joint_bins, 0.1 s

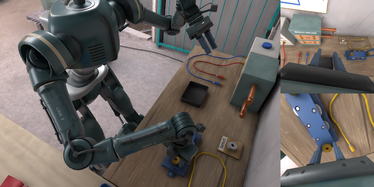R joints 57 28 -56 85 59 -102 149, 515 -161 69, 1 0 -100, 97 -24 1, 36. L joints 39 48 -13 133 -127 101 33, 461 250 280, 69 -14 -71, -20 -98 0, 38. Torso joints 373. Base. Camera 596 -517 768, -37 59 -72, 86 52 -2

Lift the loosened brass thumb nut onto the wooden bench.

128 128 128 128 128 128 128 5 128 128 128 128 128 128 128 88 128 128 128 128
